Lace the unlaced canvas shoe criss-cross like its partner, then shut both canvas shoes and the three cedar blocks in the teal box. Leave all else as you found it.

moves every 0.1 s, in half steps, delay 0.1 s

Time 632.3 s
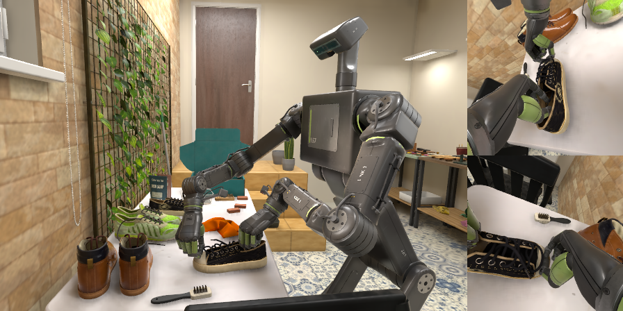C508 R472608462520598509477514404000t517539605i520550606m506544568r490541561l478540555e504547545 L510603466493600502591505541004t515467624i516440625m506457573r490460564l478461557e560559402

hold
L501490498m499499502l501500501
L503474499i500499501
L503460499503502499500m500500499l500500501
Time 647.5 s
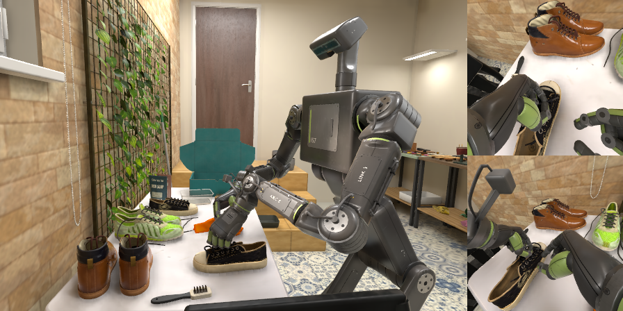C508 R492589486514567427404493474004t515533624i516560625m506544574r490540566l478539559e551557590 L486598468486590540571481568000t517460606i519448608m507456568r491460561l479461555e559560406

Lm500500497r500499497l500499498
L503498499500502500500m500500497r500499498l500499498
L504494495496512501500r500499498l500499498
L505490491490524499500m500499498r500499499
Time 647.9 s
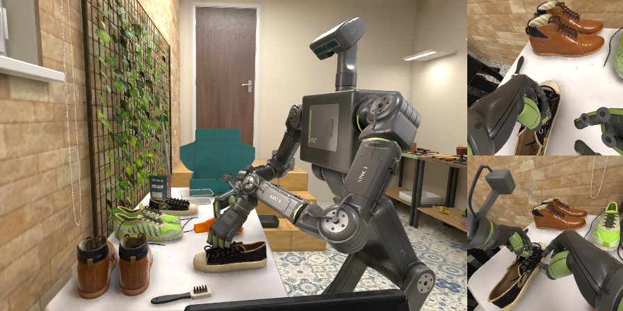C508 R492589486514567427404493474004t515533624i516560625m506544574r490540566l478539559e551558590 L486598468487591540572481567000t517460606i519448608m507456564r490459558l479460553e559560405

L506488487487532495500l500499499e484474471
L506490487487532495500r500499499l500499499e484472471
L504488489488532498500r499499499
L505490491490530499500r499499499
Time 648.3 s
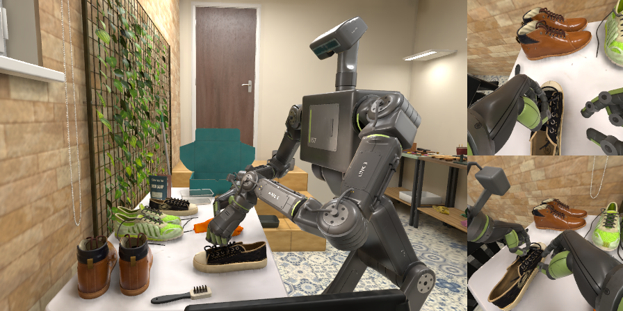C508 R491589486514567427404493474004t515533624i516560625m506544574r490540566l478539559e551557590 L487597465497594533585485551000t517460606i519448608m507455563r490458556l478458551e556556400

L504492493494518498500r499499499
L503496497
Lr500499500
L503498499500500500500
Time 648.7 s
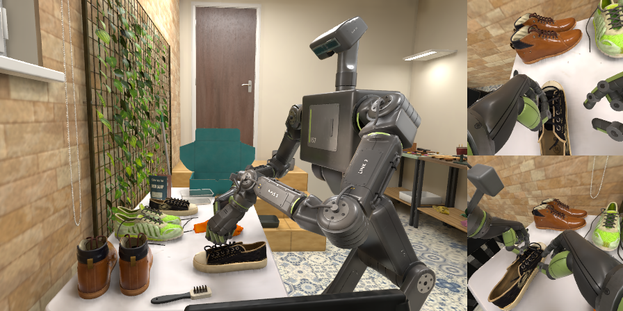C508 R492589486514567427404493474004t515533624i516560625m506544574r490540566l478539559e551557590 L488596464501596529590486542000t517460606i519448608m507455563r489458556l478458551e555553397

L503498499500502500500
L501494496497516503500
L503490492494530504500
L503488491494536506500
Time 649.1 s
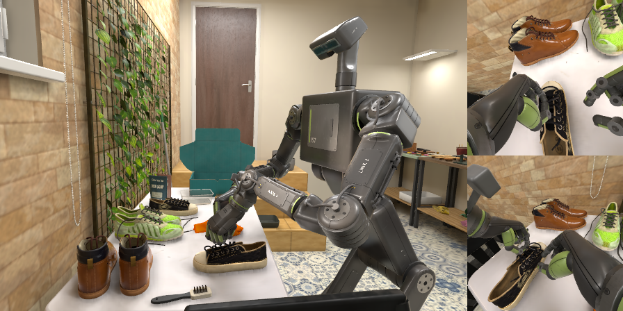C508 R492589486514567427404493474004t515533624i516560625m506544574r490540566l478539559e551557590 L488595464502596527593488535000t517460606i519448608m507455563r490457556l478458551e555552396

L503488492494536506500
L504488493494536506500
L505488491494538506500e498472470
L505490491494538504500e497470472
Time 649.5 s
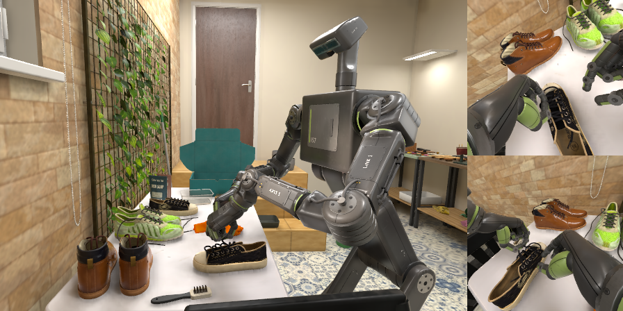C508 R492589486514567427404493474004t515533624i516560625m506544574r490540566l478539559e551557590 L489593462505598521599493508000t517460606i519448608m507455563r490457556l478458551e556548391

R503498497 L503490491494536504500e498472476
R508498490505506498500 L505492491494536506500e500474477
R513500486510512497500 L507496492494536506500
R515498482514516496500 L510496491494536506500
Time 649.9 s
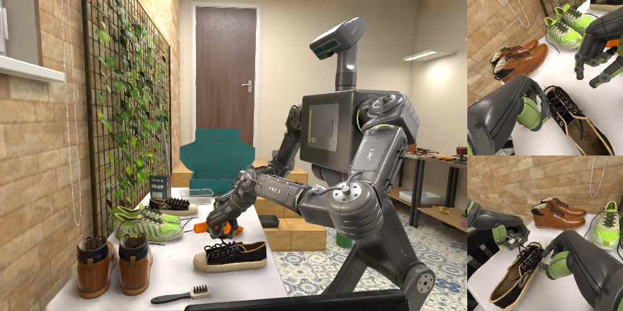C508 R492589485513569428403495477004t515533624i516560625m506544574r490540566l478539559e552559589 L489592460506599514598497481000t517460606i519448608m507455563r490457556l478458551e555542385

R513498481514516496500 L510496491494536506500
R513498481514516496500 L510496491494538506500
R513498481514514496500 L509496492494538504500
R513500481514514496500 L510498491494536504500
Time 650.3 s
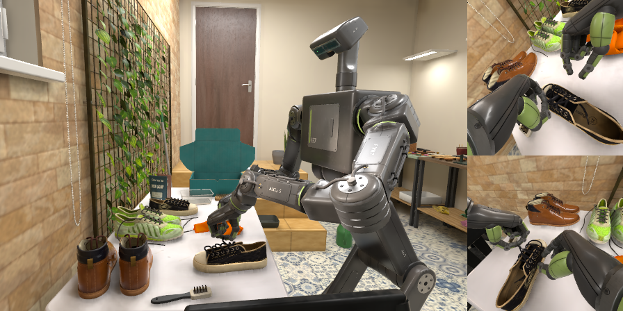C508 R495590481507575435401500488004t515533624i516560625m506544574r490540566l478539559e559567578 L491592458504600508589500454000t517460606i519448608m507455563r490457556l478458551e556537381

R513500481513516498500 L510500491494536506500
R515500482513516498500 L510502491494536506500
R514498484514514496500 L509500492492536506500
R508498490 L509502492492538506500e490472492
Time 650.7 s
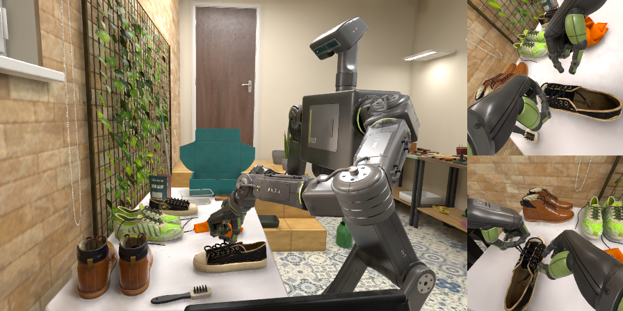C508 R497591478502582442400503500004t515533624i516560625m506544574r490540566l478539559e564573567 L493593455502600502574500432000t517460606i519448608m507455563r490457556l478458551e555532378

R503498497 L507504492494536504500e490472492
R502498501500500500500 L504502495497522503500
R502498501
hold
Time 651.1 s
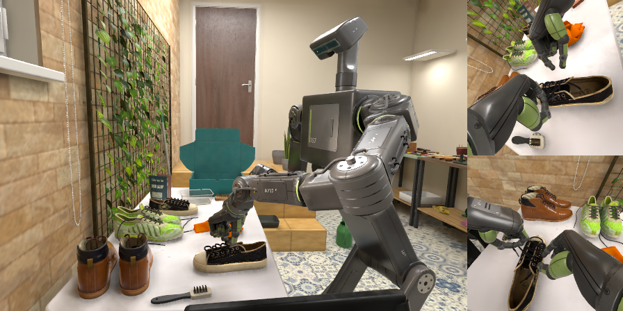C508 R498590477502583444400504502004t515533624i516560625m506544574r490540566l478539559e564574563 L494594454498600498558499419000t517460606i519448608m507455563r490457556l478458551e553528376

hold
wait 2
R501498503
L501498503
hold
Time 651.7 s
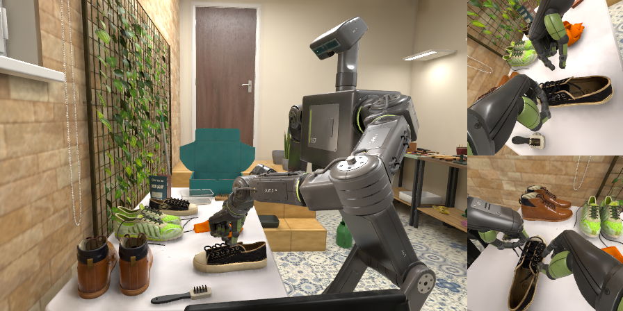C508 R498591477502583444400504502004t515533624i516560625m506544574r490540566l478539559e564574563 L494594454498600498558499419000t517460606i519448608m507455563r490457556l478458551e553528376

hold
hold
hold
L506502500494498506500
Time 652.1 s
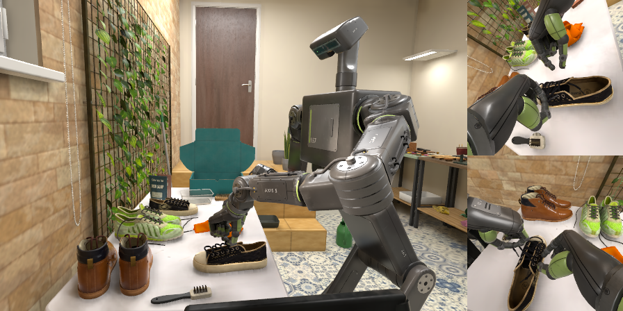C508 R498590477502583444400504502004t515533624i516560625m506544574r490540566l478539559e564574563 L494594454499600498558499419000t517460606i519448608m507455563r490457556l478458551e553528376

L510506501488496511500
L512506502485496514500
L510504501485496514500
L508502503
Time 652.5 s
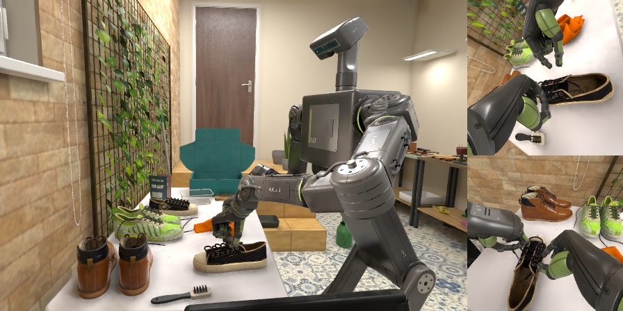C508 R498590477502583444400504502004t515533624i516560625m506544574r490540566l478539559e564574563 L495595454492599491560498420000t517460606i519448608m507455563r490457556l478458551e554530377

L503498503497498503500
hold
hold
hold
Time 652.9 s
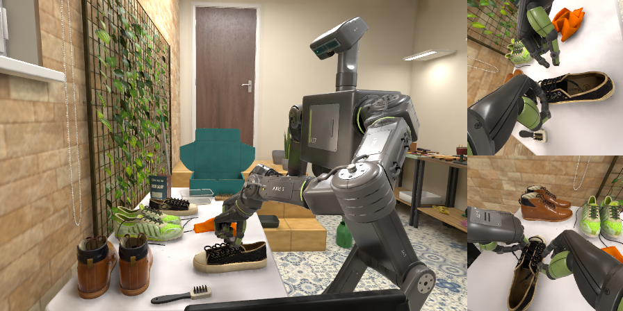C508 R498591477502583444400504502004t515533624i516560625m506544574r490540566l478539559e564574563 L495595454488598487562497421000t517460606i519448608m507455563r490457556l478458551e555531377

L502500501
L504504501
L505504504
L504504506
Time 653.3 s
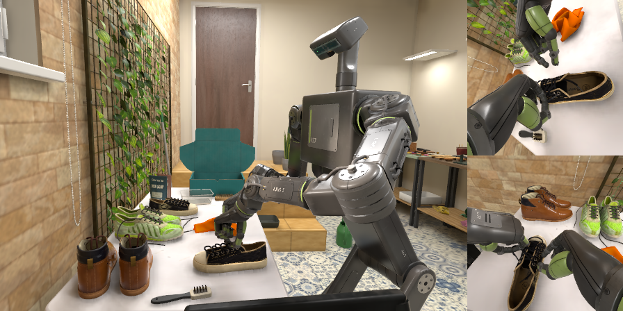C508 R498590477502583444400504502004t515533624i516560625m506544574r490540566l478539559e564574563 L496596454488598487562497421000t517460606i519448608m507455563r490457556l478458551e555531377

L504504508
L504504508
L504504508
L504504506
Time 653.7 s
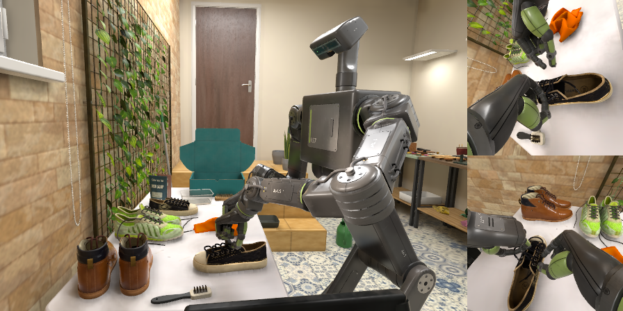C508 R498590477502583444400504502004t515533624i516560625m506544574r490540566l478539559e564574563 L496597455488598487561497421000t517460606i519448608m507455563r490457556l478458551e555533378

L505502504
hold
hold
hold
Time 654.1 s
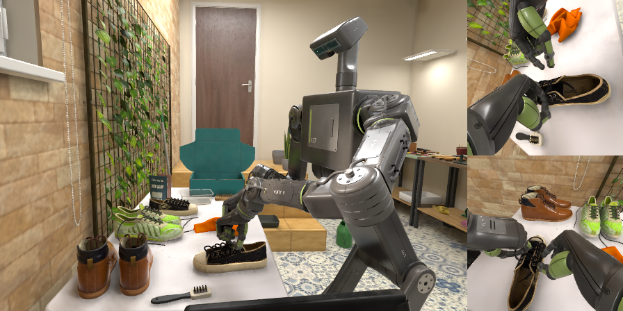C508 R498590477502583444400504502004t515533624i516560625m506544574r490540566l478539559e564574563 L497598456488598487562497421000t517460606i519448608m507455563r490457556l478458551e555533379

L501500504
L502502507
L504504508
L504506508
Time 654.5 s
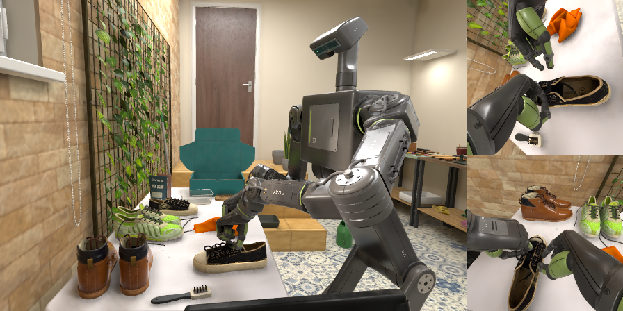C508 R498590477502583444400504502004t515533624i516560625m506544574r490540566l478539559e564574563 L497598457488598487562497421000t517460606i519448608m507455563r490457556l478458551e555534379

L506506508
L506504506
L505502504510494497500
L504500501519486494500
